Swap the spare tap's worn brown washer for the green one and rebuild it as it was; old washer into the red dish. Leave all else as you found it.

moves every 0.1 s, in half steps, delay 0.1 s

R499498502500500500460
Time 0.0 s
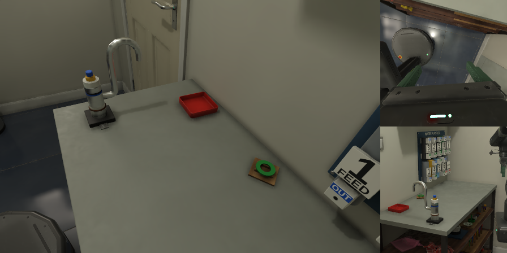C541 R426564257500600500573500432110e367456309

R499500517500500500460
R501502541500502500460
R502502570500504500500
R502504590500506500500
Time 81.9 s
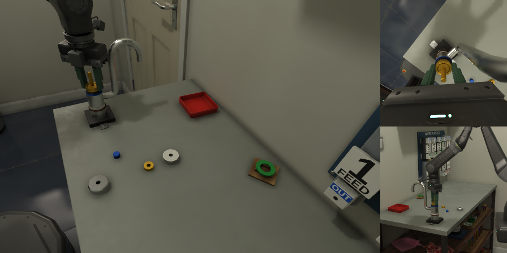C541 R434593397500600500597500478038e379467366

R498498499500614500500
R498500499500618500500
R498500499500618500500
R498498499500618500500
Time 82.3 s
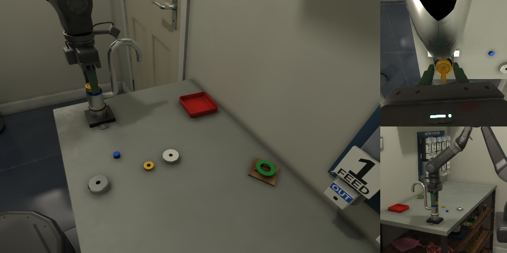C541 R434593397500600500547500412046e379467366

R498498499500618500500
R498498499500610500500
R498500499500568500500
R498500499501524498500
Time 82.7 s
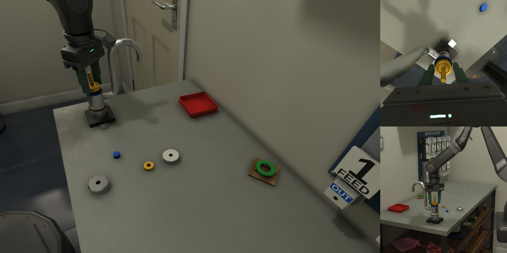C541 R434593397500600500468500405046e379467366

hold
R498498499500500500500
hold
hold
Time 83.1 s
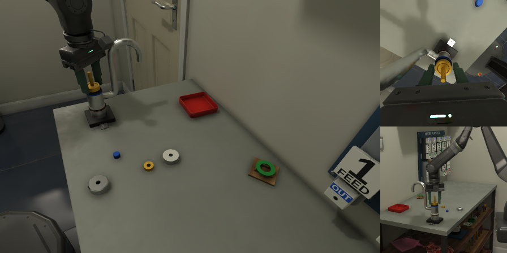C541 R434593397500600500464500407046e379467366

R498498499500500500460
R498498499500492500460
R498498499500450500460
R497498498500406500462
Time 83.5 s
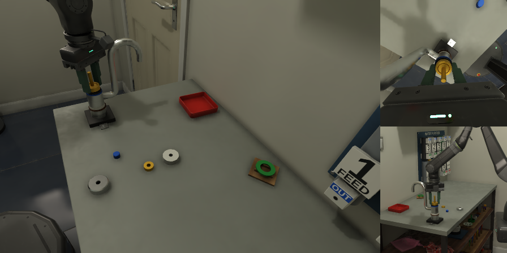C541 R434593397500600500470500404038e379467366

R497498498500386500500
R497498498500382500500
R497498498500380500500
R497498498500382500500
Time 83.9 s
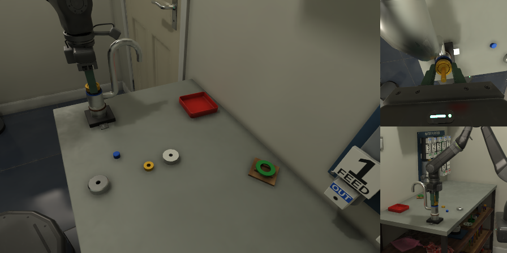C541 R434593397500600500552500415038e379467366

R497498498500382500500
R497498498500390500500
R497498498500432500500
R497498498500476500500
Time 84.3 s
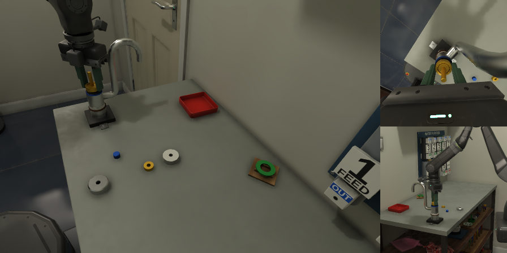C541 R434593397500600500598500480038e378467366

hold
hold
R498498496500500500510
R498498496500508500508
R497498498500550500500
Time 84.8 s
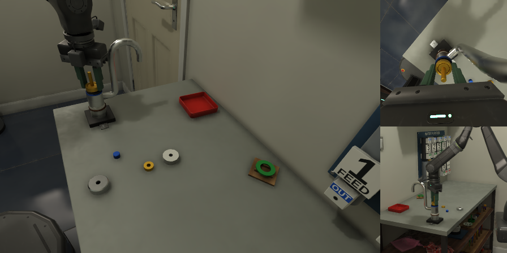C541 R434593397500600500599500485038e378467365

R498498499500596500500
R500500500500616500500
R500500500500618500500
R498498499500618500500
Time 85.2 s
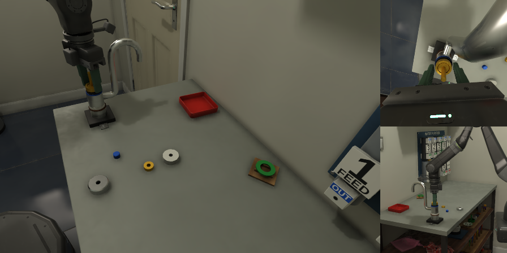C541 R434593396500600500574500432046e379467366

R498498499500618500500
R498498499500618500500
R498500499500610500500
R498500499501568498500
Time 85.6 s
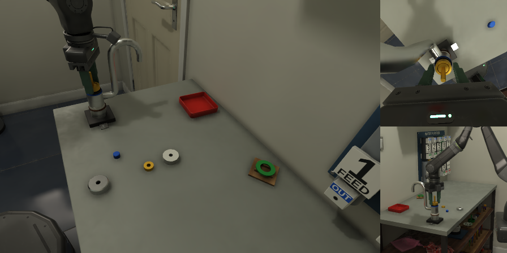C541 R434593396500600500494500400046e379467366

R498498499501524498500
hold
hold
R498500499500500500460
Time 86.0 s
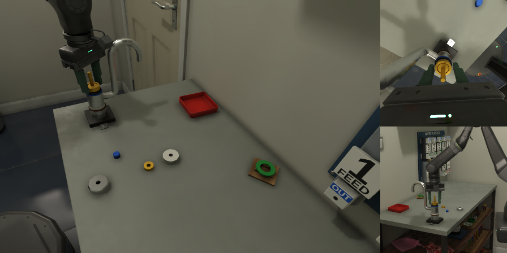C541 R434593396500600500464500407046e378467365

R498500499500492500460
R498498499500450500460
R498498499500406500500
R498498499500386500462
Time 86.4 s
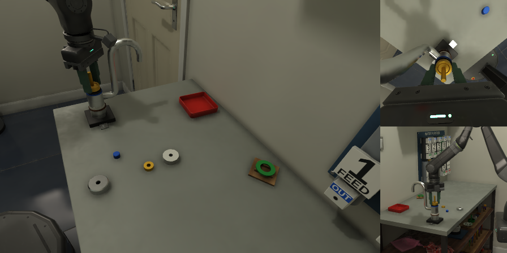C541 R434593397500600500489500401038e378467366

R498498499500382500500
R498498499500382500500
R498498499500382500500
R498498499498382499500
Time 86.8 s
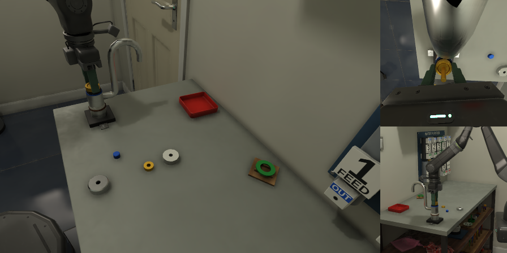C541 R434593397500600500570500428038e379467365

R498498499498390499500
R498498499500430500500
hold
R498498499498496499500
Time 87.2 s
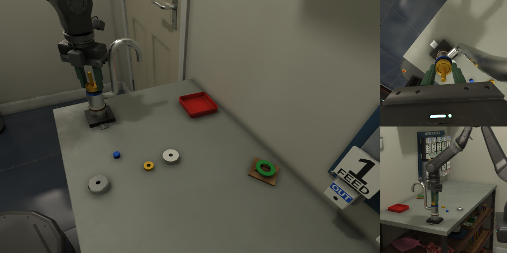C541 R434593397500600500599500484038e379467365

hold
hold
R498498499500500500510
R498498499500508500508
R498498499500550500500
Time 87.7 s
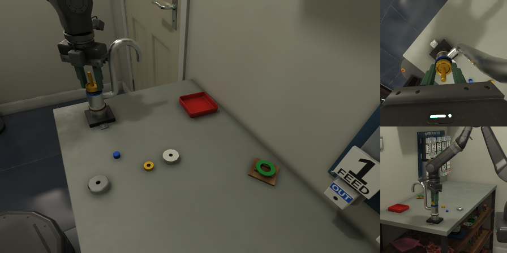C541 R434593397500600500599500485038e379467366

R498498499500594500500
R498498499500614500500
R498500499500618500500
R498500499500618500500
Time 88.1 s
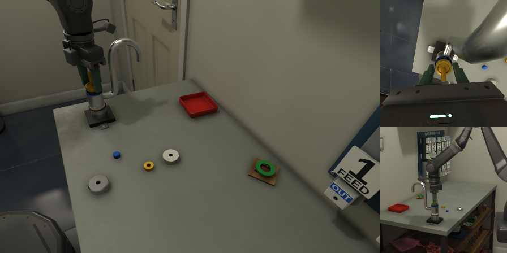C541 R434593397500600500574500433046e379467366

R498498499500618500500
R498498499500618500500
R498498499501610498500
R498500499501570498500
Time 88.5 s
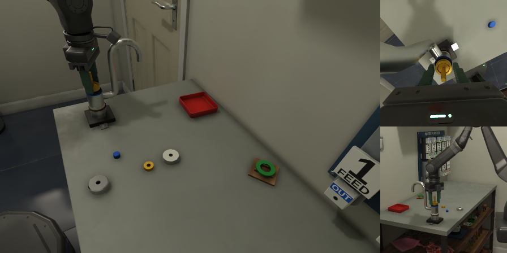C541 R434593397500600500494500400046e379467366

hold
R498498499500504500500
hold
hold
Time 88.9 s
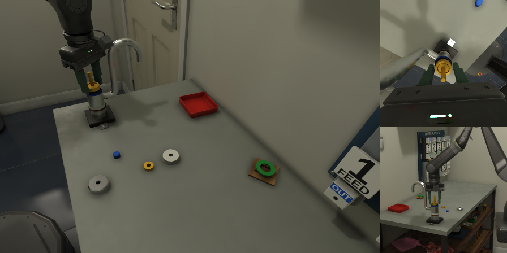C541 R434593397500600500463500407046e378467366

R498500499500498500460
R498500499500490500460
R498498499500450500460
R498498499500406500460
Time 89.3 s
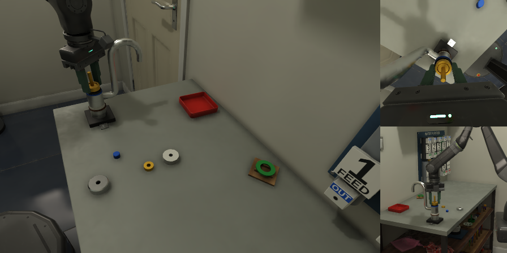C541 R434593397500600500471500404038e378467366

R500498497500386500500
R500498497500382500500
R498498499500382500500
R498498499498382499500
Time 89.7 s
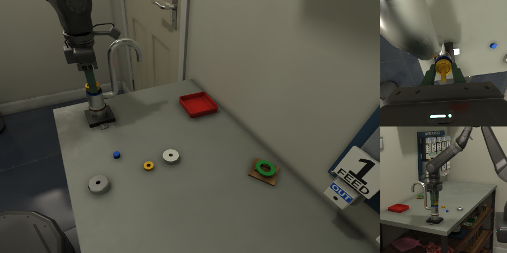C541 R434593397500600500553500415037e379467365

R498498499498382499500
R498498499500390500500
R498498499500432500500
R498498499498476499500
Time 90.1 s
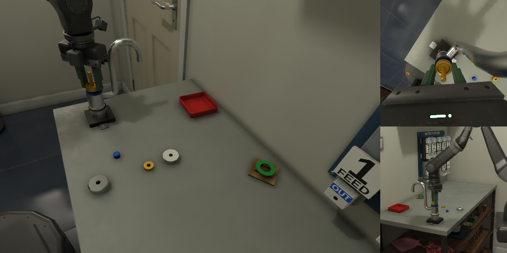C541 R434593397500600500598500480037e379467365

hold
hold
R498498499500500500510
R498498499500508500509
R498498499500550500500
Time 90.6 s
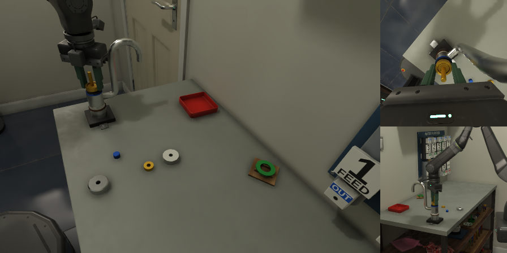C541 R434593397500600500599500485037e379467366

R498498499500594500500
R498498499500614500500
R498498499501618498500
R498498499501618498500
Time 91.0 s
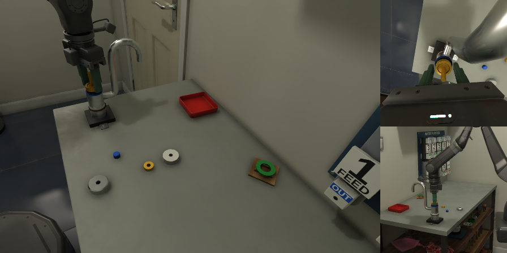C541 R434593397500600500574500433046e379467366

R498498499500618500500
R498500499500618500500
R498500499500610500500
R498498499500568500500
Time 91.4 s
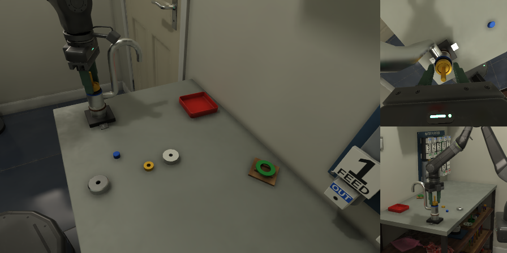C541 R434593397500600500494500400046e378467366

R498498499500524500500
hold
hold
R498498499500500500460
R498498499500492500460
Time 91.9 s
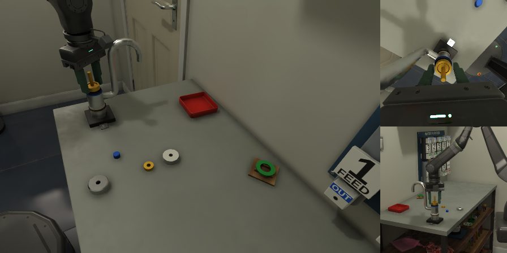C541 R434593397500600499464500407046e378467366

R498498499501450498460
R498498499500406500500
R500498497500386500490
R500496497500382500490
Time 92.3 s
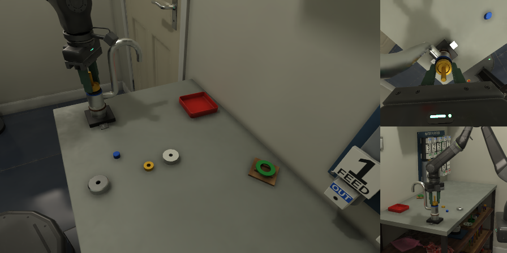C541 R434593397500600500499500400037e378467366

R498496499500382500490
R498494499500382500500
R498494499500380500500
R498492499500390500500
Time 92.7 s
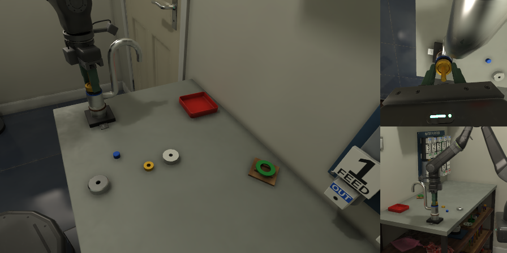C541 R434593397500600500577500437037e378467365

R498496499500432500500
R498500499500476500500
hold
hold
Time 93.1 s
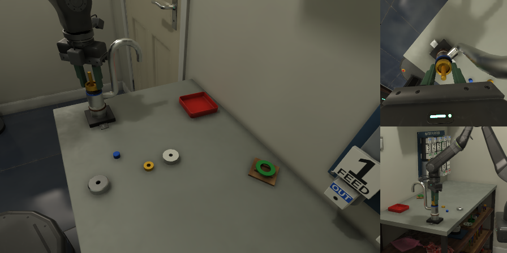C541 R434592397500600500599500485037e378466365

R498474499498504499506
R498448499500506500500
R497426498500512500500
R501420496500516500500
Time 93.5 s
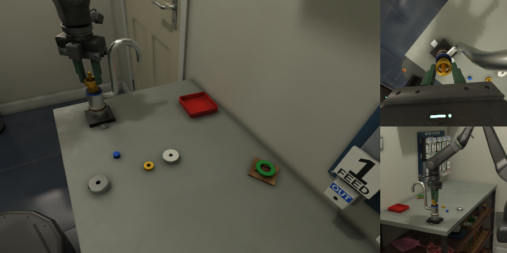C541 R434587397500600500598500482037e376464363

R509430482500518500500
R521448463500518500500
R534470438500520500500
R545490418500520500500
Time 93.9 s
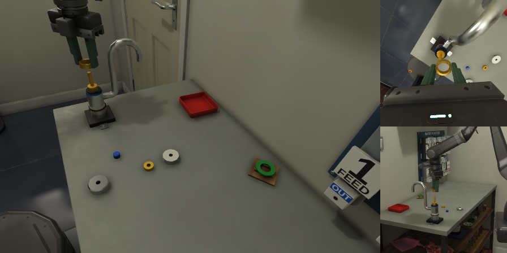C541 R437572392500600500595500470037e370460355

R551498410500520500500
R551498410500520500500
R549500409498520499500
R549502409498522499500
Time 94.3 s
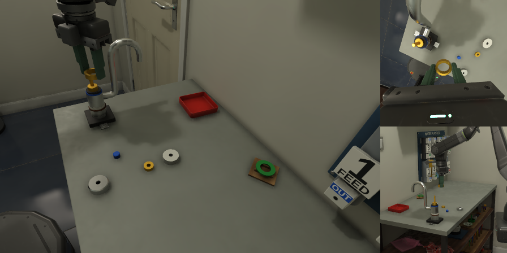C541 R447571374500600501590501455037e375460349

R549508412498524499500
R548518414500524500500
R545536418500526500500
R540554427498528499500
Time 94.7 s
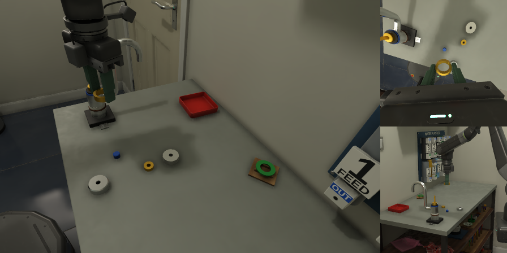C541 R459573355500600501580500441037e383462343

R531572443498528499500
R521586459498526499500
R512596474498522499500
R507598488501520498500
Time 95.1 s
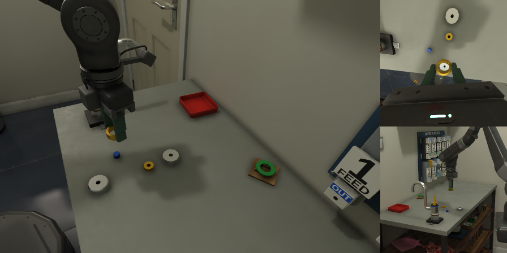C541 R466589341500600500566500425037e396469341

R501598496501520498500
R498594499500520500500
R497576500500516500500
R497554500498510499500
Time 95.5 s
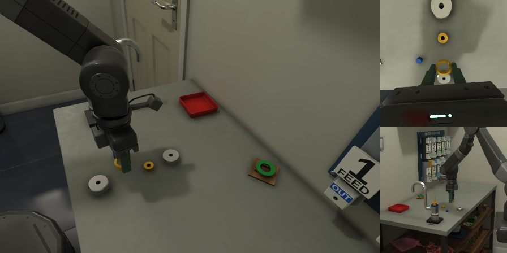C541 R467611340500600500554500416037e409480343

R496536499
R497524500
R497512500501500498500
R497502500
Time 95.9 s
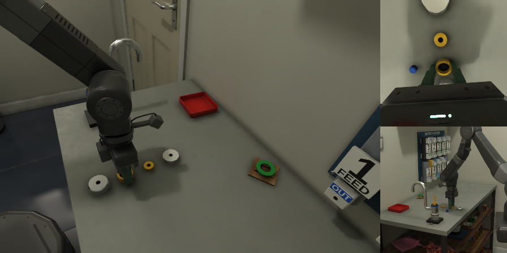C541 R467620340500600499550500413037e415485344

hold
hold
R497500500500500500521
hold
hold
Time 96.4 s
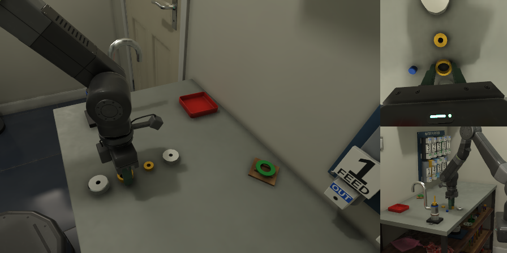C541 R467621340501600500550500413037e415486344

hold
hold
hold
R498484499
R498460499
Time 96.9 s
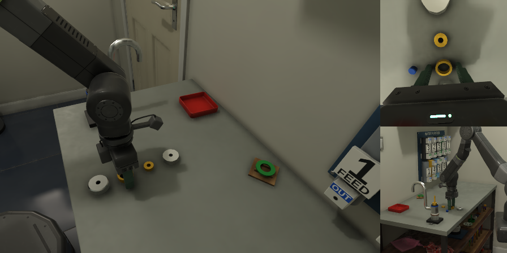C541 R467621340500600500550500413058e415486344

R497432500
R497408500
R495396504
R493394510
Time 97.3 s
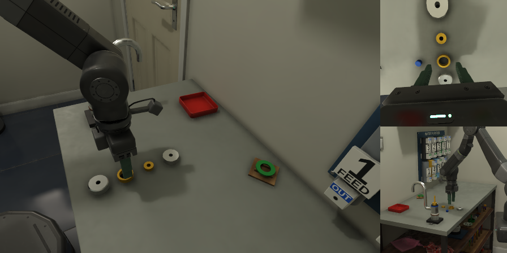C541 R467608340501600500550500413058e407478342

R485398524
R477404537
R466418555
R457436570
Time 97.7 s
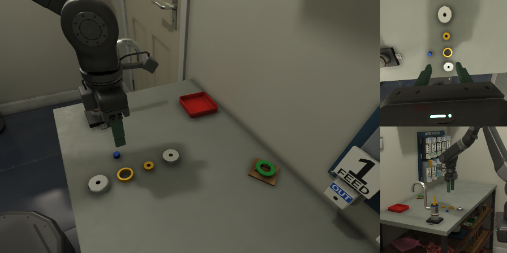C541 R464585345501600500550500413058e393467341

R450456582
R448474588
R445488592
R445494592
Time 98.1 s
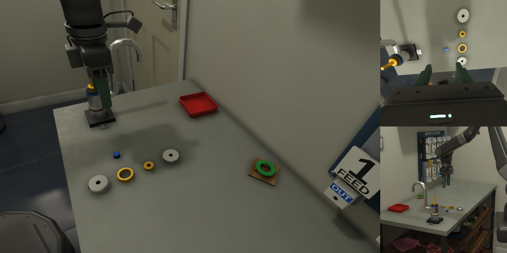C541 R455575362501600500550499413058e381462346

R445498592
R445500592
R448502588
R451508581
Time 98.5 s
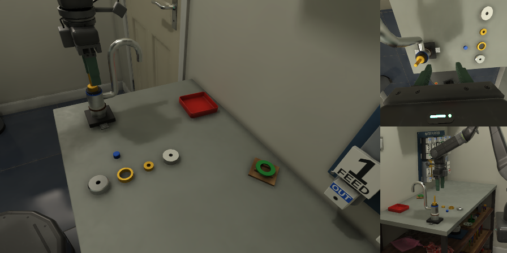C541 R443575382501600499550499413058e374461353

R461528561
R478558536
R491574516
R496572505
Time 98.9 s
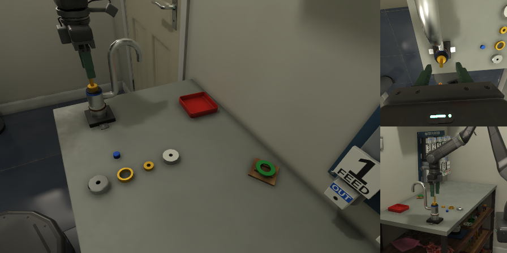C541 R435582396501600499550499413058e374463361

R498558499
R498542496
R498524496
hold
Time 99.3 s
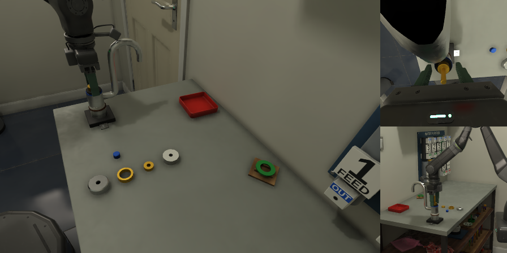C541 R434595396500600500550500413058e379468367

hold
hold
R500498500500500500484
hold
hold
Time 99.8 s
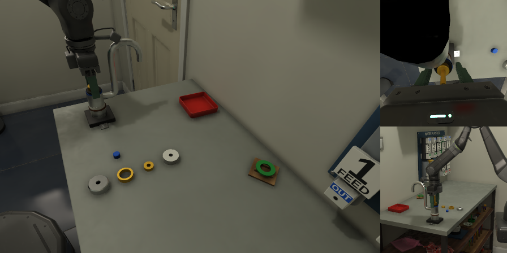C541 R435596396500600500550500413058e380468367

hold
hold
hold
R498488499500500500496
